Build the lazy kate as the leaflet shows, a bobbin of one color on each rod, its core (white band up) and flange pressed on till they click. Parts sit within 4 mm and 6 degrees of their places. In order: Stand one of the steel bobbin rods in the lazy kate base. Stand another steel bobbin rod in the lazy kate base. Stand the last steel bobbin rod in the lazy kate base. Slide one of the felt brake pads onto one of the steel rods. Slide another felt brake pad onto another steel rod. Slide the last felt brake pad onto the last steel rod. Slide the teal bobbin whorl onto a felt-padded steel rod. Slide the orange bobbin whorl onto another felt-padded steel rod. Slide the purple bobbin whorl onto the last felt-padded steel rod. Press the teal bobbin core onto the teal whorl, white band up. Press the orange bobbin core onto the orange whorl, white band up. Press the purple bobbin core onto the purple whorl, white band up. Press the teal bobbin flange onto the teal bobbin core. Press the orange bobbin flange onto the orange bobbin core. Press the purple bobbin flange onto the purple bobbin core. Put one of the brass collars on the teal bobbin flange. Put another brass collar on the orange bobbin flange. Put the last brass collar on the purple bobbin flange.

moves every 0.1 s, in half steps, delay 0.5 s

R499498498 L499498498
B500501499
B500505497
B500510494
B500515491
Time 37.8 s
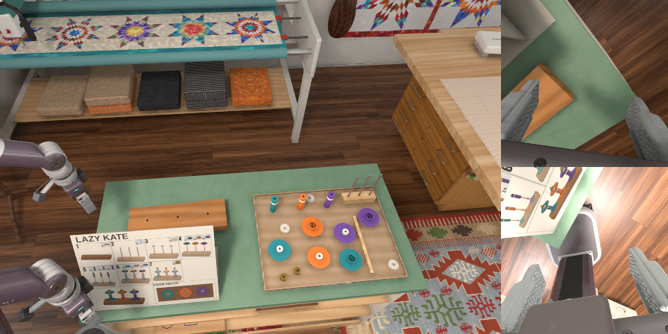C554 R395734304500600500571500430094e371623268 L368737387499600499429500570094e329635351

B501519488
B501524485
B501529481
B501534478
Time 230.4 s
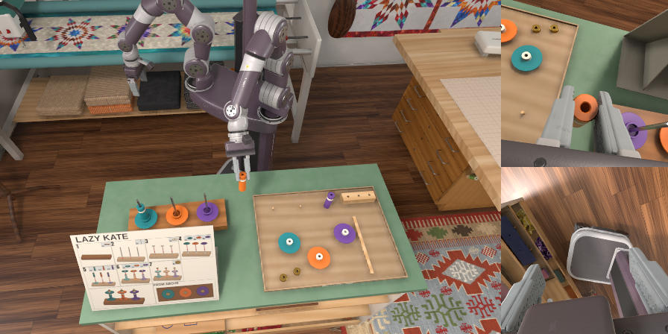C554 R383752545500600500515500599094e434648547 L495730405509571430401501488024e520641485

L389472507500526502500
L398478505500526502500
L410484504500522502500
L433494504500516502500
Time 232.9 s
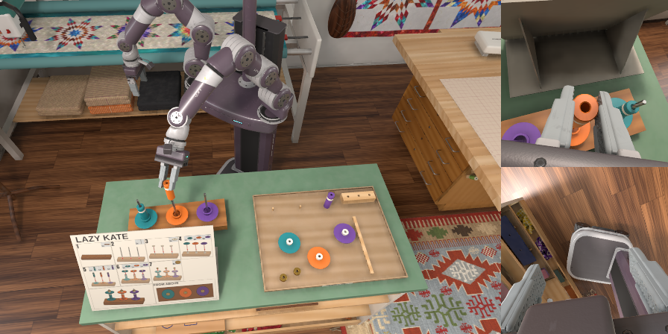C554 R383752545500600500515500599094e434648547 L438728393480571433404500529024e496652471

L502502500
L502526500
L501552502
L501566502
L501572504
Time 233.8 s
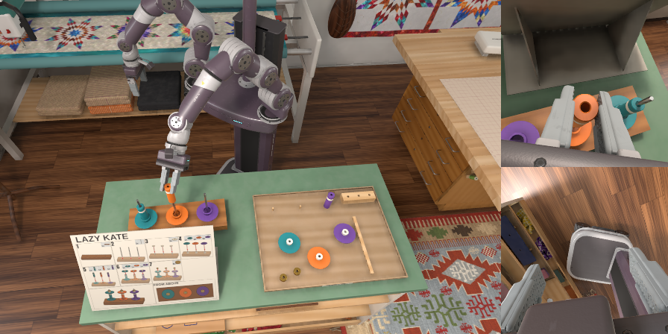C554 R383752545500600500515500599094e434648547 L438736393480571432404500528024e492656468

L503536503
L502524500
L502520500
L504520501
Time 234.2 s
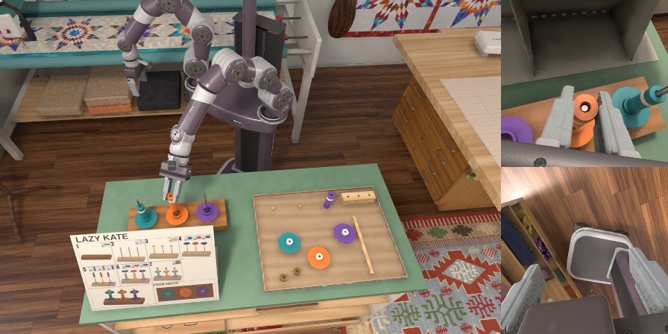C554 R383752545500600500515500599094e434648547 L437752394480571432404500528024e487663464

L504520501
L503526503
L502528500
hold
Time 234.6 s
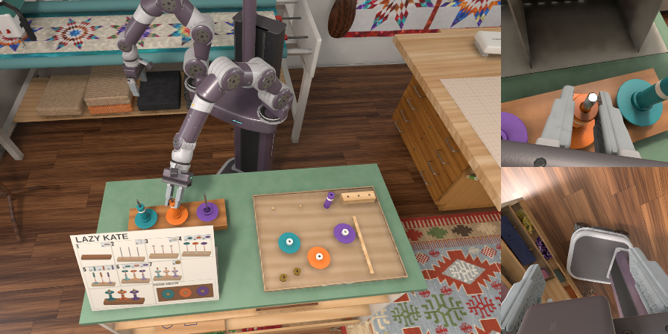C554 R383752545500600500515500599094e434648547 L437760394480571432404500529024e485668463

L502518500
L502510500
L502506500
L502502500
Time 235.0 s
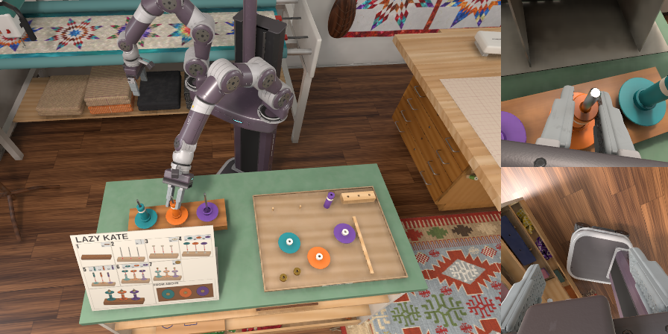C554 R383751546500600500515500599094e434648547 L438761394479569431404500529024e484669463

hold
hold
L502498500500500500500
hold
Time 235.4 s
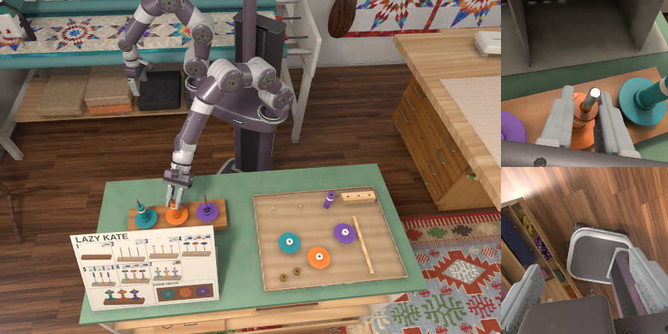C554 R383752545500600500515500599094e434648547 L437761394480570432404500529024e485668463

hold
hold
L502498500500500500515
hold
hold
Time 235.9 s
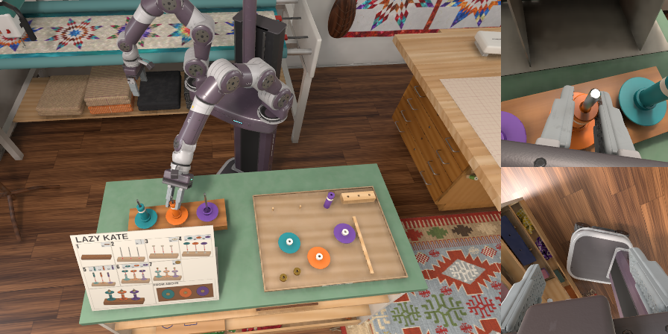C554 R383752545500600500515500599094e434648547 L437761394480570432404500529024e485668463

hold
L504496501
L503474503
L501444502501500502500
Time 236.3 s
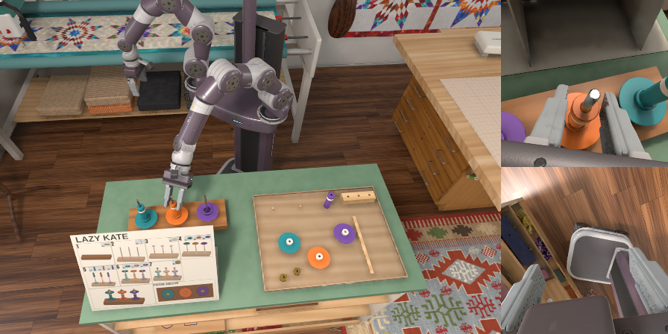C554 R383752545500600500515500599094e434648547 L437761394480571432404501529039e485668463

L502418500
L502406500500500500500
L502416500
L502436500
L502464499
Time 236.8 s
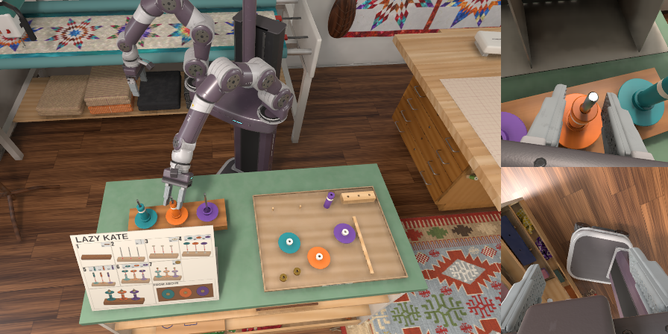C554 R383752545500600500515500599094e434648547 L437755394480571432404500529039e487665464

L502486499
hold
hold
L536500503500492500500
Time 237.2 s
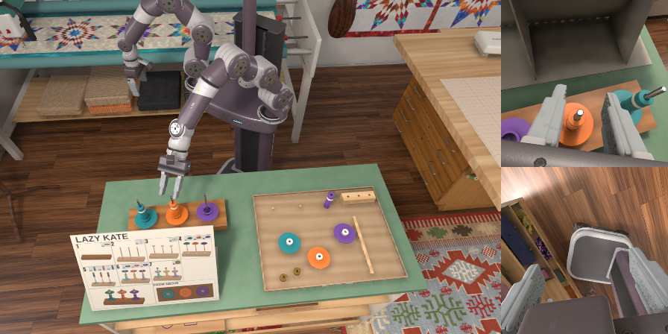C554 R383752545500600500515500599094e434648547 L437739394480571432404500529039e492656468

L571504506500484500500
L599506507500478500500
L613508508500474500500
L621510510500472500500
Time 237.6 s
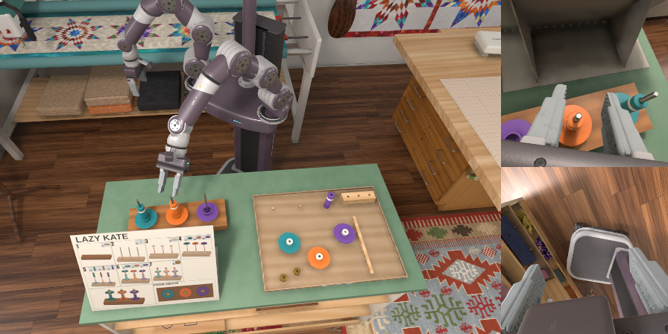C554 R383752545500600500515500599094e434648547 L437737394480571432404500529039e492655469

L623512513500472500500
L623514513500472498500
L623514513500470498500
L620514514500470498500
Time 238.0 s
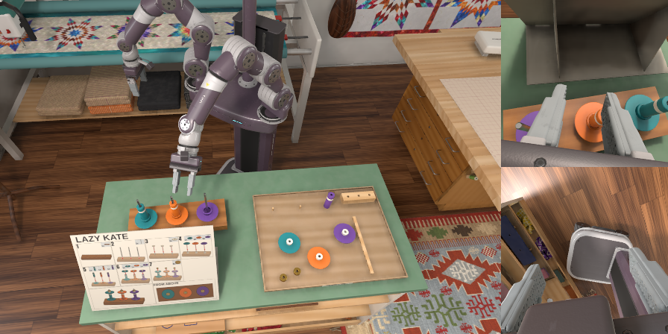C554 R383752545500600500515500599094e434648547 L455738395490571430401500515039e499651471

L620514516500470500500
L620516516500472500500
L621518519500472498500
L621518519500470498500
